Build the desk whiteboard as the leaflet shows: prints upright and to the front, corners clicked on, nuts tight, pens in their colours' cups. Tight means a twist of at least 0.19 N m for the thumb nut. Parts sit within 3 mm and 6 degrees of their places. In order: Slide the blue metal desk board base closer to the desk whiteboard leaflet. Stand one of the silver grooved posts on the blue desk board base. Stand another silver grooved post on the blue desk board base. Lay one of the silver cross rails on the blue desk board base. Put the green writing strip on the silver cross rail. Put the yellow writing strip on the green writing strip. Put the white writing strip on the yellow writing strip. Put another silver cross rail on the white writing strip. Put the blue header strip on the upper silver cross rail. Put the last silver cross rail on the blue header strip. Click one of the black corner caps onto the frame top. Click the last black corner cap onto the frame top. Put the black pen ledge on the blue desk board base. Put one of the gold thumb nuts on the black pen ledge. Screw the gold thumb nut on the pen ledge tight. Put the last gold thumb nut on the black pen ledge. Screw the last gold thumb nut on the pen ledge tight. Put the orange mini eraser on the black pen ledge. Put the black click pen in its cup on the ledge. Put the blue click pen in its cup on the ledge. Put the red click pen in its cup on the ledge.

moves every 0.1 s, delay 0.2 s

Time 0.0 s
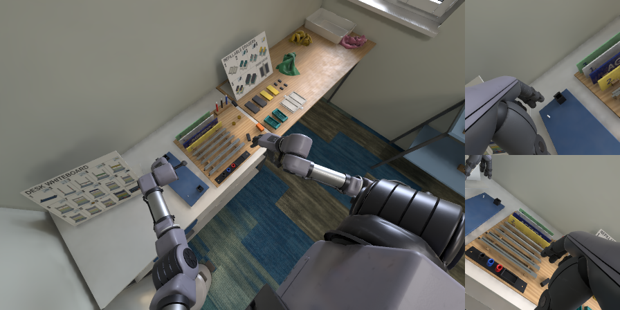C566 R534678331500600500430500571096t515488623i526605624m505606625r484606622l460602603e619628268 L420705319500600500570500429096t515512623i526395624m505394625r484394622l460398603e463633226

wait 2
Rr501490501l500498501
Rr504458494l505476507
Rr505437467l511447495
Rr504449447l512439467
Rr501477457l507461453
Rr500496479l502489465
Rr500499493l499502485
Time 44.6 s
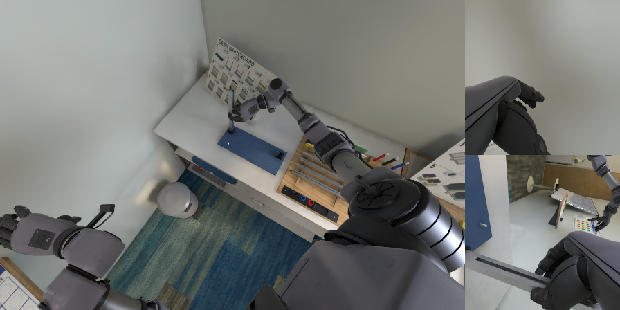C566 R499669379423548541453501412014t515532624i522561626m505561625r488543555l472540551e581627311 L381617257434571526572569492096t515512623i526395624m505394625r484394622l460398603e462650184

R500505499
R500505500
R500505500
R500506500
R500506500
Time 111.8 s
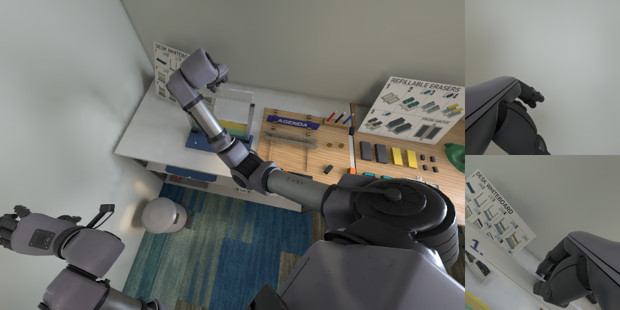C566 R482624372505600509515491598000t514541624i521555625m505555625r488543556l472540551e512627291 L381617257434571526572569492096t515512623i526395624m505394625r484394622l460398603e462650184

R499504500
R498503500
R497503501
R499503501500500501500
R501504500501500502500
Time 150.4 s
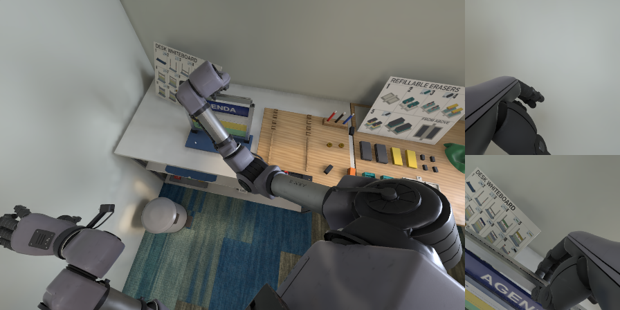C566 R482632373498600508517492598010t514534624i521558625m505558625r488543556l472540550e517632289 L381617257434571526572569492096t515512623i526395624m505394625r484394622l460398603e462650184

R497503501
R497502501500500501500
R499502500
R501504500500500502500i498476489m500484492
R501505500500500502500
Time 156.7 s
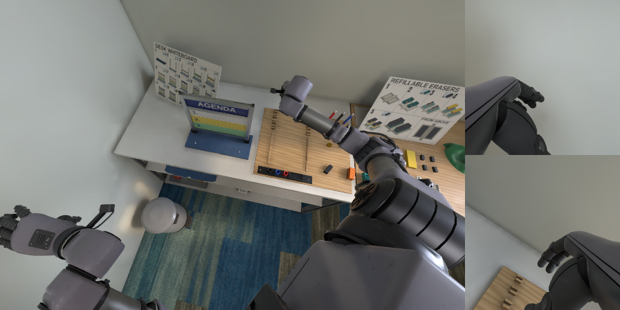C566 R561662392500600503520497598060t515509624i524584625m505585625r489540566l473538559e610616303 L381618257434571526572569492096t515512623i526395624m505394625r484394622l460398603e462650184

hold
hold
hold
B497497499
B489490497
B479481495
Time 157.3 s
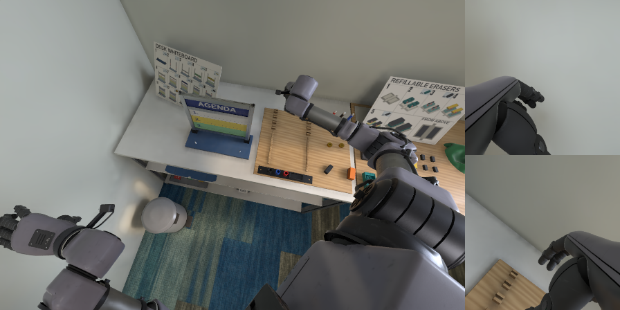C566 R563663392502600502518498598067t515506624i524588625m505588625r489540566l473538559e612613303 L381617257434571526572569492096t515512623i526395624m505394625r484394622l460398603e462650184

B469472493
B462466492
B456461490
B453458489
B452458489
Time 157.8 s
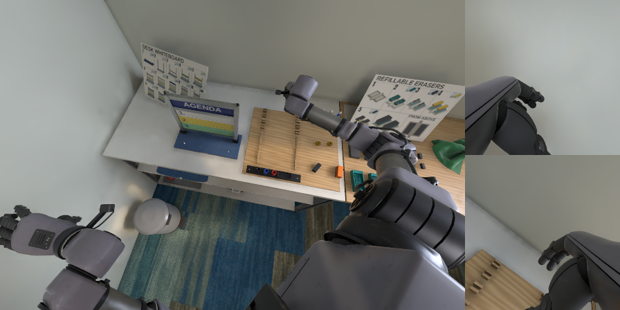C566 R563663392501600502518498598067t515506624i524588625m505588625r489540566l473538559e612614303 L380617257434571526572569492096t515512623i526395624m505394625r484394622l460398603e462650184

B453458489
B457462490
B463467491
B471474493
B480482495
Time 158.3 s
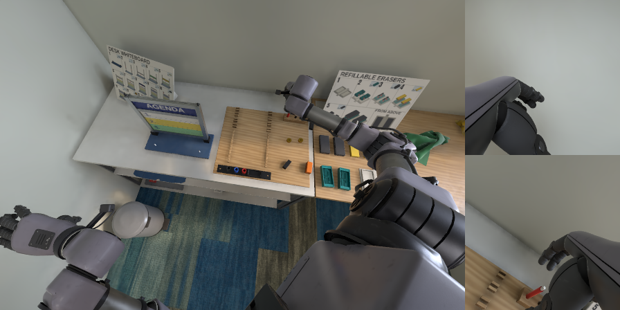C566 R563663392501600502518498598067t515506624i524588625m505588625r489540566l473538559e612613303 L381618257434571526572569492096t515512623i526395624m505394625r484394622l460398603e462650184

B491492498
hold
hold
hold
hold
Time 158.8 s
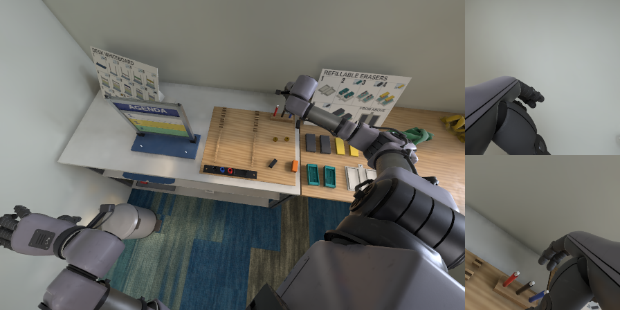C566 R563663392501600502518498598067t515506624i524588625m505588625r489540566l473538559e612613303 L380617257434571526571569492096t515512623i526395624m505394625r484394622l460398603e462650184

hold
hold
R511509505500501499500
R522518509501502499500
R527523511501502499500
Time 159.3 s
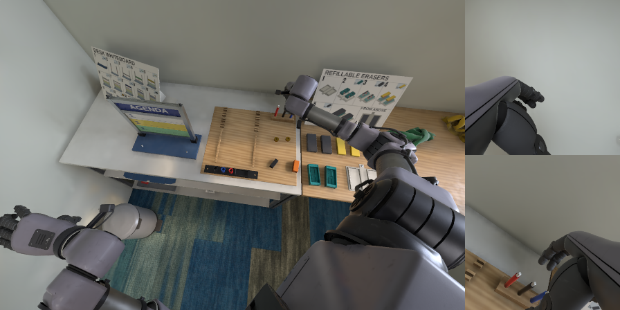C566 R563663392501600502518498598067t515506624i524588625m505588625r489540566l473538559e612613303 L381617257434571526572569492096t515512623i526395624m505394625r484394622l460398603e462650184

R528523511502502499500
R530526513503503499500
R533529513503503499500
R530531509502502500500
R528532504502501501500
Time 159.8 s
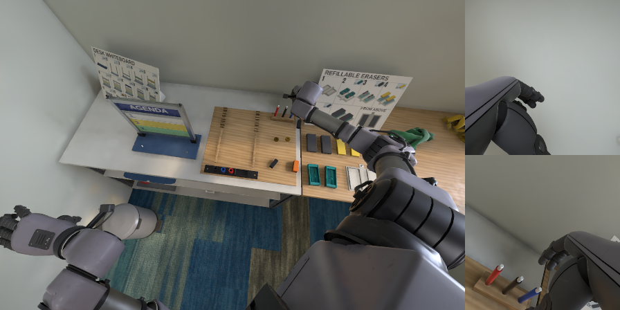C566 R579676399504600504522495597067t515506624i524588625m505588625r489540566l473538559e611617301 L381617257434571526572569492096t515512623i526395624m505394625r484394622l460398603e462650184

R527538495500501502500
R527543487499500501500
R522541484498499501500
R515534486
R509531492
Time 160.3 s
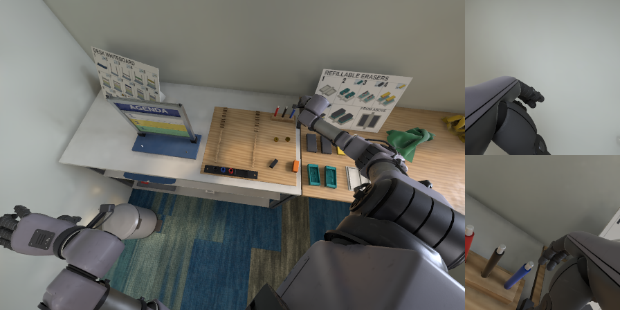C566 R594696397502600504523496597067t515506624i524588625m505588625r489540566l473538559e609623296 L381617257434571526572569492096t515512623i526395624m505394625r484394622l460398603e462650184

R503531497
R500525499
R499517500500500500500
R500508500
hold
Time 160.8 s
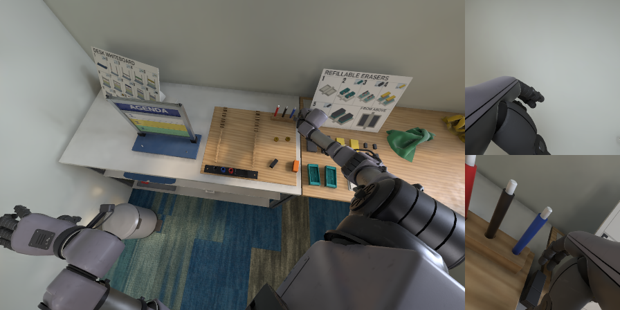C566 R597710394501600503523497597067t515506624i524588625m505588625r489540566l473538559e601630294 L381617257434571526571569492096t515512623i526395624m505394625r484394622l460398603e462650184

hold
R502500500
Rt500503500i500498500m500498500
R502500499t500507500i500495500m500495500
Rt500510500i499492500m500492500
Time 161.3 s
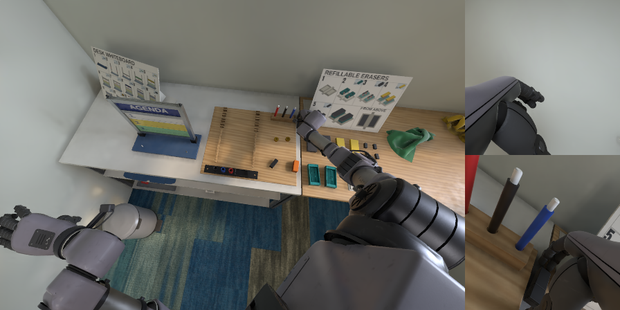C566 R597712394501600503522497597067t515506624i524588625m505588625r489540566l473538559e599631295 L381617257434571526572569492096t515512623i526395624m505394625r484394622l460398603e462650184

Rt500511500i499490500m500490500
Rt500511500i499489500m500489500
Rt501506500i500497500m500497500
Rt502522496i499491499m500492498r500500498l500500498
Rt504537489i499484497m500486495r500500497
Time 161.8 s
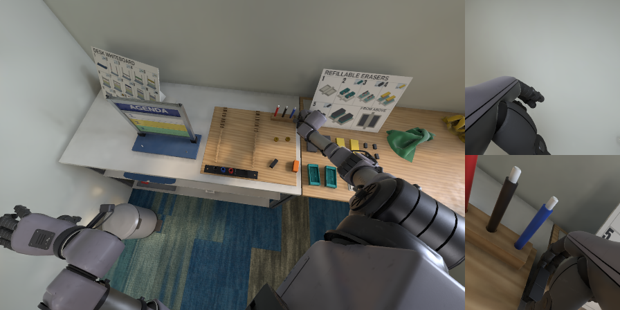C566 R597712394501600503522497597048t514515625i523578626m505578626r489540566l473538559e600631294 L381617257434571526572569492096t515512623i526395624m505394625r484394622l460398603e462650184

R500498500t504540487i499481496m500483494l500500497
R500488501t504541486i498477495m500479493r500500497
R499477499499500500500m500478493r500500497l500500498
R493474489497498499500l500500498
R485478477493495498500t505539487m500479494r500500497l500500498
R471480467490491496500t505538487i498479495m500480494l500501498
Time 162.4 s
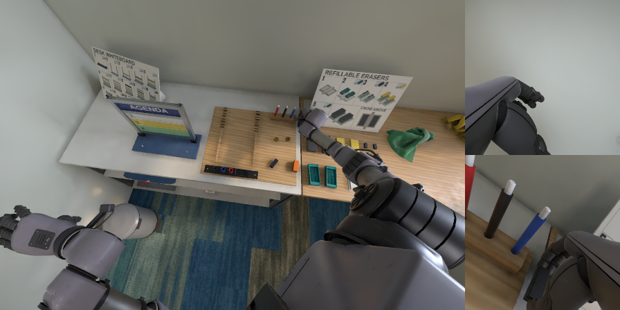C566 R597707394501600503523497597046t514518624i523578626m505578625r489540561l473538556e604628294 L381617257434571526572569492096t515512623i526395624m505394625r484394622l460398603e462650184

R461480464489488496500t505536489i498480496m500481495r500501497l500501498
R451478468490485496500t504534490i498481496m500482495l500501498
R447477477492484497500t504533490m500483495r500501498l500501498
R444474487495483498500i499482496r500501499
R442472492497482499500t504532491i499483497m500484496r500501499l500501499
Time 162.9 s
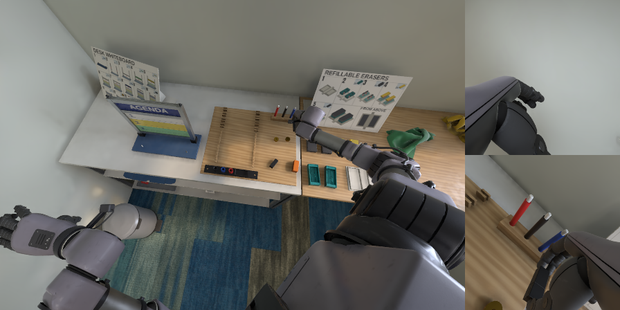C566 R579695377510599489503511599046t514517625i523578626m505578625r488541557l473539552e615621291 L381618257434571526572569492096t515512623i526395624m505394625r484394622l460398603e462650184

R443471496499483500500r500502499l500501499
R445470499500484501500
R452473501500486502500
R459477501500488502500
R463479501500489502500
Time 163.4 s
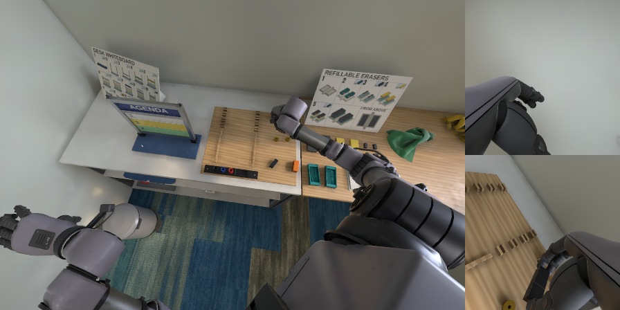C566 R552681374514598490476514596046t514517624i523578626m505578625r488543556l472540551e605628293 L381617257434571526571569492096t515512623i526395624m505394625r484394622l460398603e462650184

R461477501500488503500
R456473502501487503500
R451468503501486504500
R448467503500485504500
R448467503500485504500
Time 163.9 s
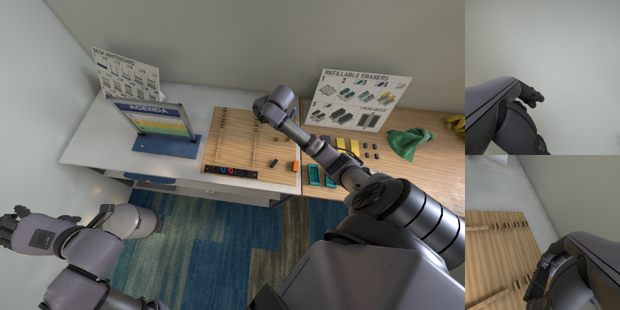C566 R527666374512599494451511587046t514517624i523578626m505578625r488543556l472540551e583636298 L381618257434571526572569492096t515512623i526395624m505394625r484394622l460398603e462650184

R448467502500485505500
R449468502500485505500
R451469503499485504500
R453471502499486504500
R461476501499488504500
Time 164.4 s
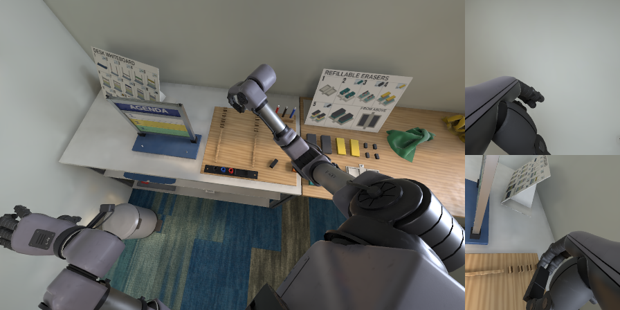C566 R502651375506600496431507572046t514517624i523578626m505578625r488543556l472540551e561637303 L381617257434571526571569492096t515512623i526395624m505394625r484394622l460398603e462650184

R465479500499489503500
R460478500499488503500t505533490i499482496m500483495
R451475499499485503500
R446474496499483503500
R443476492500481503500
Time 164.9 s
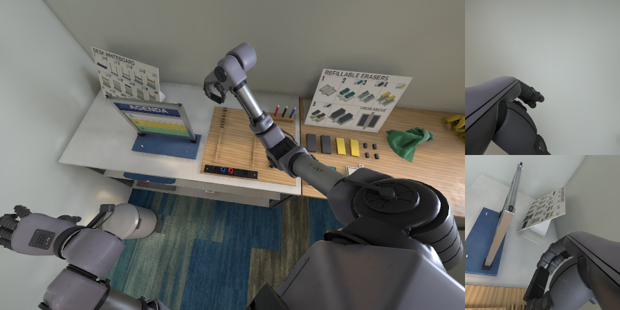C566 R477636376500600495414503551046t515517624i523578625m505578625r488543556l472540551e533626309 L381617257434571526571569492096t515512623i526395624m505394625r484394622l460398603e462650184

R445484486502481503500t504535489i498481496m500483495
R448491481504481502500
R459499480505484502500
R470503482505488502500
R485504489503494501500
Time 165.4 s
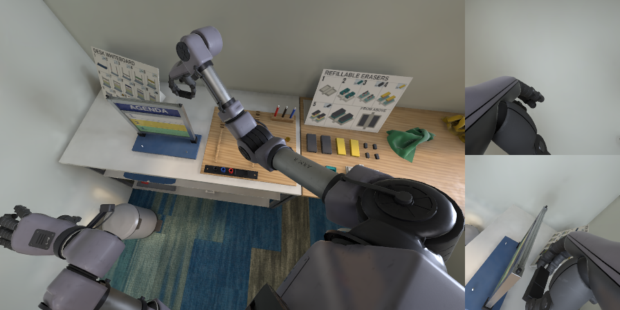C566 R448627369498600497402499518046t515517624i523578625m505577625r488543556l472540551e512613307 L381617257434571526571569492096t515512623i526395624m505394625r484394622l460398603e462650184

hold
hold
hold
hold
R500502500500499500500
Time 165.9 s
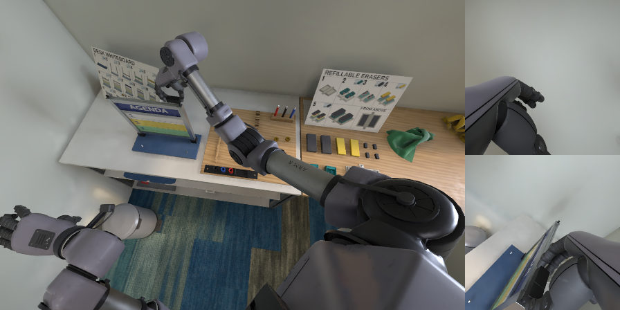C566 R442628365497600500401497510046t515517624i523578625m505577625r488543556l472540551e510613305 L381617257434571526572569492096t515512623i526395624m505394625r484394622l460398603e462650184

R501505500
R501506500499499500500
R501506500
R501505501t503535490
R500506500
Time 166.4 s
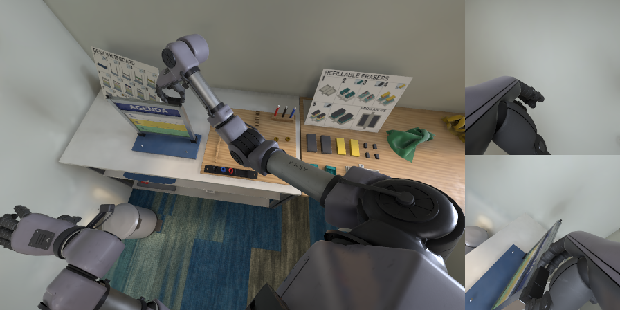C566 R443630365497600499400497509046t515517624i523578625m505577625r488543556l472540551e510614305 L381617257434571526572569492096t515512623i526395624m505394625r484394622l460398603e462650184

R500505500
R500505500
R500505500
R500505500
R500505500
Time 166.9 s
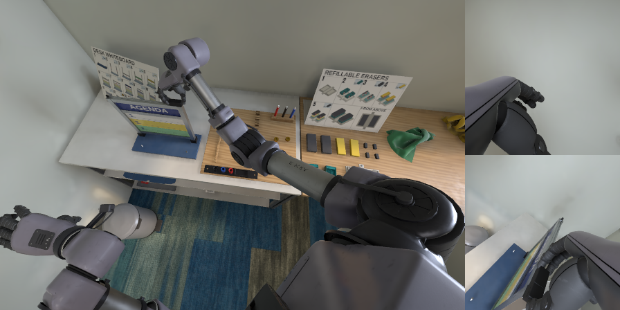C566 R443633365497600499400497509046t515517624i523578625m505578625r488543556l472540551e511615305 L381617257434571526572569492096t515512623i526395624m505394625r484394622l460398603e462650184

R500505499
R500505499
hold
hold
R500500499
hold
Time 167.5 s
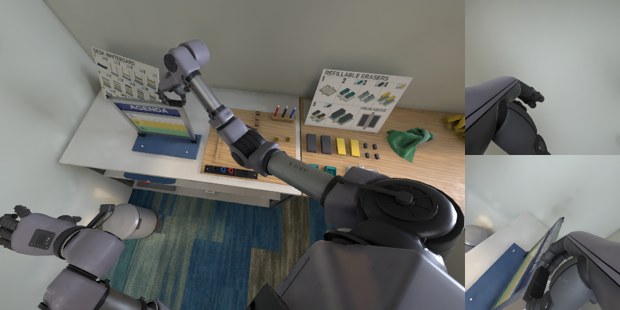C566 R443634366497600500400497509046t515517624i523578625m505578625r488543556l472540551e511615305 L381617257434571526572569492096t515512623i526395624m505394625r484394622l460398603e462650184

R500501500
hold
R500500500
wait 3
Rt503533491i499483497m500484495
Rt501516497i499492499m500492498
Rt500499500i500500501m500499500
Ri500501500m500501500
hold
Rt500501500i500501500m500501500
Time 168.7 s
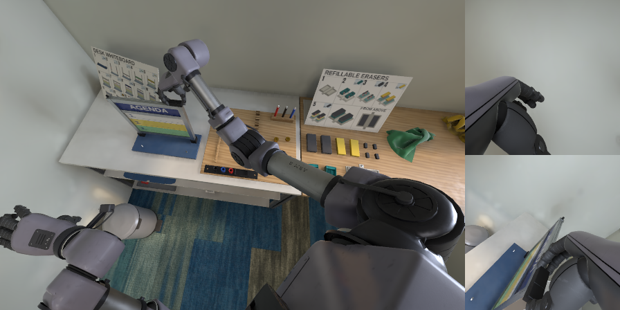C566 R442634365497600499400497509049t515515624i523579626m505578625r488543556l472540551e511615305 L381617257434571526572569492096t515512623i526395624m505394625r484394622l460398603e462650184

Rt500499500i500502500m500502500
Rt500495500i501505500m500505500r500499501l500500501
Rt500494500m500506500r500498505l500499504
Rt500497500m500503500r500497506
Rt500499500m500501500r500498507l500499505
R500496500t500499500i500501500m500501500r500499505l500499504
R501489500i500500499m500500499r500500504l500499504
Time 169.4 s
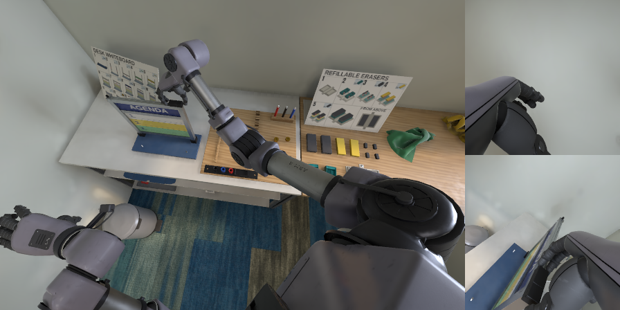C566 R442634365497600499400497509060t514509624i524585626m505585625r489541561l473539554e511615305 L381617257434571526572569492096t515512623i526395624m505394625r484394622l460398603e462650184

R504484504501502502500i500501500m500501500l500499503
R508484511503506504500i500499500m500499500
R513493516504510505500t501500500r500500501
R519502520504513507500i500499500m500499500
R525515518504514508500t500502500i500499500
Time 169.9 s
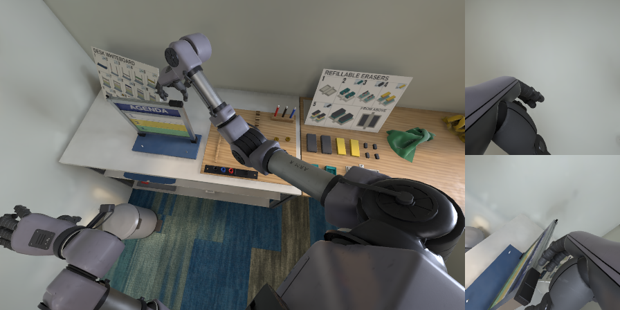C566 R445627369493600503401493515061t514509625i524585625m505585625r489540566l473538559e514616306 L381617257434571526572569492096t515512623i526395624m505394625r484394622l460398603e462650184

R529525514503514507500t500506500i500497500m500497500r500500499l500500499
R533536508501514505500t500501500i500498500m500498500r500499500l500499500
R538545504500514504500t500503500i500498500m500498500r500500499l500499500
R542549499500512502500t500508499i500495500m500496499r500500498l500500499
R543549495500511501500t500502500i500499500m500499500r500501500l500501500
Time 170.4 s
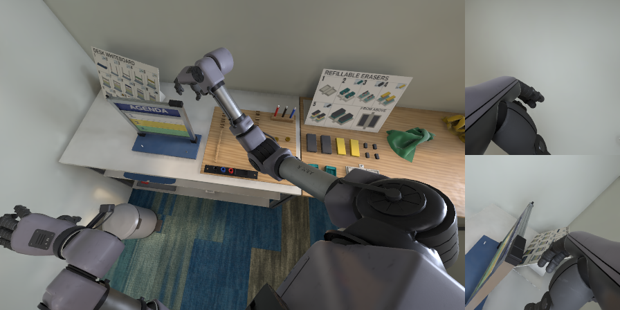C566 R457637376484598510409481536055t515512625i524582625m505582625r489540566l473538559e528628304 L381617257434571526572569492096t515512623i526395624m505394625r484394622l460398603e462650184

R544548491499510500500t500507500i500496500m500495500r500500499l500501499
R544545489499509500500t500498500i500499500m500499500r500500502l500500501
R545542487499508499500i500499500m500499500
R548541484499507498500t500498500i500499500m500499500r500500501
R549538481500507498500m500499500
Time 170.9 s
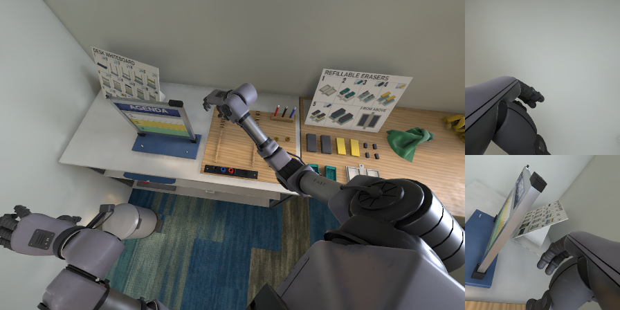C566 R480662373484598512418480554046t515518624i523578625m505578625r489540565l473538559e553643293 L381617257435571526572569492096t515512623i526395624m505394625r484394622l460398603e462650184

R549535480500506499500m500500501
R549532477499504498500t500502500i500499500m500499500
R550529475499503498500t500506500i500497500m500497500r500500499l500500499
R550526471499503498500t500501500i500498500m500498500r500499500l500501500
R550524468498502498500t500504500i500497500m500498500r500499500l500501500
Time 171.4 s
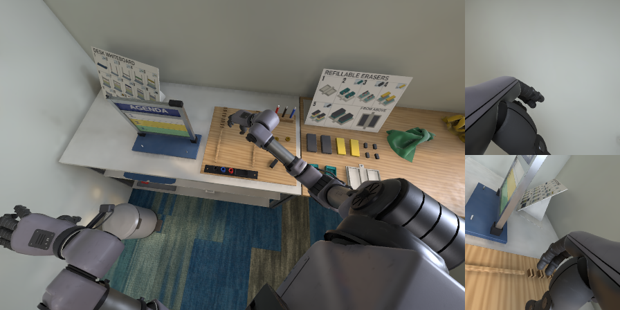C566 R506682363488598513424483563047t515516624i523577625m505578626r489540566l473537559e582646280 L381617257435571526572569492096t515512623i526395624m505394625r484394622l460398603e462650184

R549521465497500498500t501508499i500495499m500495499r500500498l500500498
R549519463497499497500t500501500i500499500m500499500r500501500l500499500
R547517461496498497500t500505499i500497499m500497499r500501499l500500499
R544514460495497497500t499498500i500501500m500501500r500500502l500500501
R537512466495496497500t500501500i500499500m500499500r500500501
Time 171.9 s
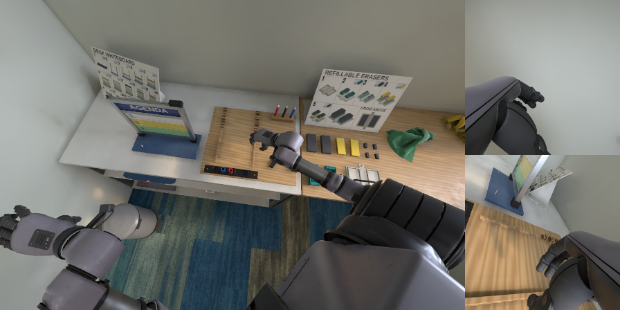C566 R533694346493599510425488565034t516524624i523572625m505573625r489540565l473538558e611634269 L381617257435571526572569492096t515512623i526395624m505394625r484394622l460398603e462650184

R530512472495497497500t500497501l500500501
R519517482497498498500
R508525492
R501526498
R499520499
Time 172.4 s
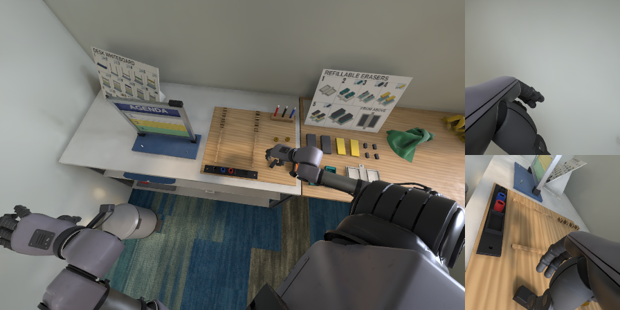C566 R551702329497600503422496562036t515522624i523572625m505572625r489540566l473538559e626621264 L381618257434571526572569492096t515512623i526395624m505394625r484394622l460398603e462650184

R500511500i500501500
hold
hold
Rt500502499
Rt500505499i500497500m500497500
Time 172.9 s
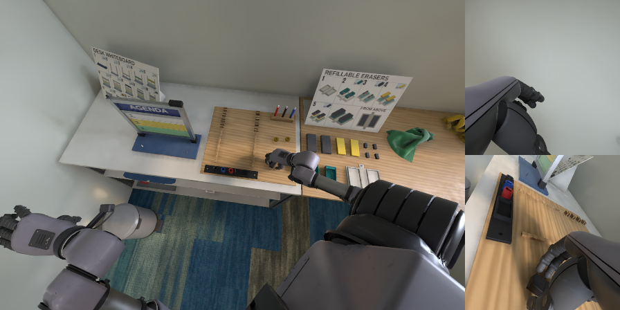C566 R551710329497600502421497562036t515521625i523573625m505572625r489540566l473538559e621627259 L381617257434571526572569492096t515512623i526395624m505394625r484394622l460398603e462650184

Rt500506500i500496500m500496500
Rt500503500m500496500
Rt500503500i500496500m500496500
Rt500504500i500496500m500496500
Rt500503500i500496500m500496500
Rt500503500i500496500m500496500
